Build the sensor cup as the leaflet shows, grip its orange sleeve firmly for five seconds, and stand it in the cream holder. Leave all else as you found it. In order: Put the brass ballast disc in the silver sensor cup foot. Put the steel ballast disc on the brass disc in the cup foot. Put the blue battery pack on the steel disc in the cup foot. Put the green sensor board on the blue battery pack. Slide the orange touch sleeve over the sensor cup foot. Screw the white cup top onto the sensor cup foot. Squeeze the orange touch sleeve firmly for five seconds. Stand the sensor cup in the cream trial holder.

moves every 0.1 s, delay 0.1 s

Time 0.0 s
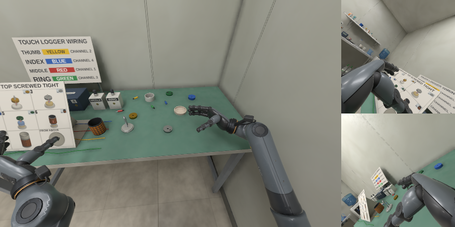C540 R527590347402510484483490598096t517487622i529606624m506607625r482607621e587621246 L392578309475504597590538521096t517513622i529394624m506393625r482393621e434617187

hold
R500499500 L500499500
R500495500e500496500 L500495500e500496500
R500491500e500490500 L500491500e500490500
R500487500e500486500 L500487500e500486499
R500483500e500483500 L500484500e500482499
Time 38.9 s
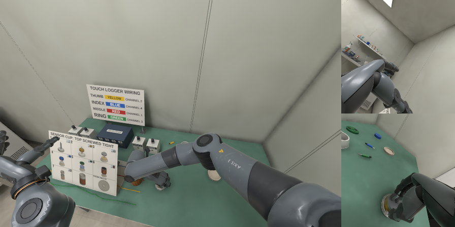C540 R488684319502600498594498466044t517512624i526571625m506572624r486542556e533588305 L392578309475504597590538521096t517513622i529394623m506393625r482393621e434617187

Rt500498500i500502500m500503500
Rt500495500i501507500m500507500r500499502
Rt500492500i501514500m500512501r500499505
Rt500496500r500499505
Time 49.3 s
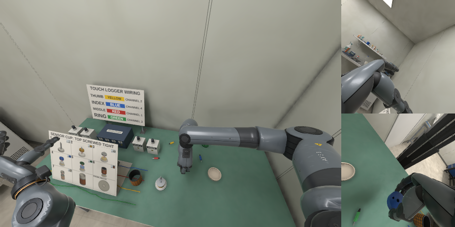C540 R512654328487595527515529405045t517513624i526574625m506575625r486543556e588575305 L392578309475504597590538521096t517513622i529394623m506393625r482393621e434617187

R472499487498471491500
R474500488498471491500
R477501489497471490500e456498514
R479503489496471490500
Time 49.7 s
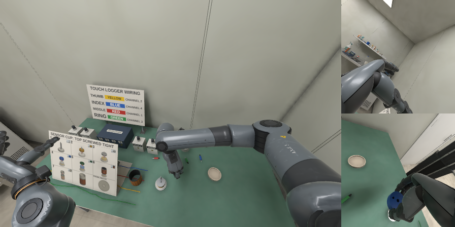C540 R502654324489598519554522419045t517513624i526574625m506575625r486543556e569576313 L392578309475504597590538521096t517513622i529394623m506393625r482393621e435617187

R481504490495471491500
R482504490494471492500e458494505
R482504491494471493500e458488504
R483504491494472493500e459486502
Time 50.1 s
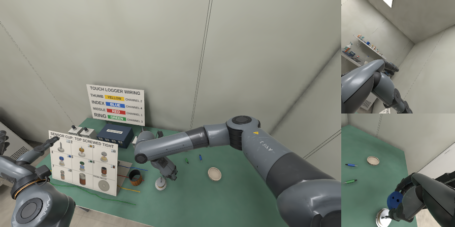C540 R494656319497600508586507450045t517513624i526574625m506575625r486543556e550573315 L392578309475504597590538521096t517513622i529394624m506393625r482393621e435617187

R486505492494476495500e466488500
R489505494495481497500e477495498
R494503497497490499500e488500498
hold
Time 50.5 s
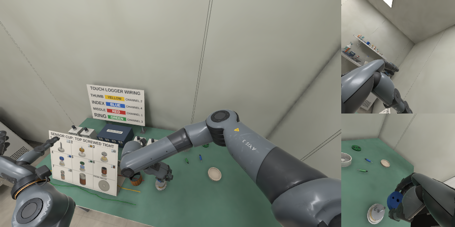C540 R489658315503600499598497481045t517513624i526574625m506575625r486543556e540571314 L392578309475504597590538521096t517513622i529394623m506393625r482393621e435617187

R501500500501500500500
hold
hold
hold
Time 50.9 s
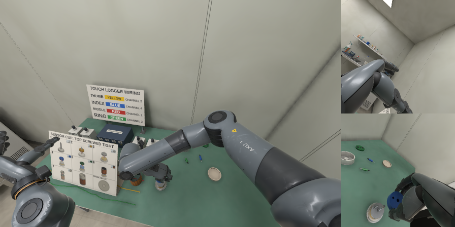C540 R488658315503600500598497482045t517513624i526574625m506575625r486543556e539571314 L392578309475504597590538521096t517513622i529394623m506393625r482393621e434617187

R499502502
R499504503
R500505502
R499505502500501500500
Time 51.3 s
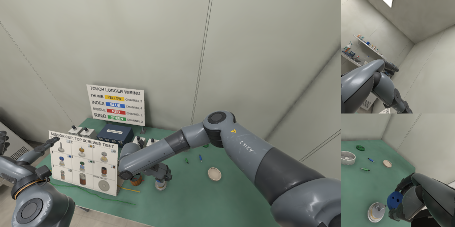C540 R488660316503600500598497482045t517513624i526574625m506575625r486543556e539572314 L392578309475504597590538521096t517513622i529394623m506393625r482393621e434617187

R499504502
R499504502
R499504503500501501500
R499505503
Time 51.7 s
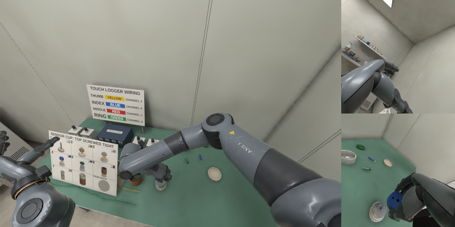C540 R488662317502600500598498480045t517513624i526574625m506575625r486543556e538573313 L392578309475504597590538521096t517513622i529394623m506393625r482393621e435617187

R500505502
R500504502
R499504502
R499505502500501500500
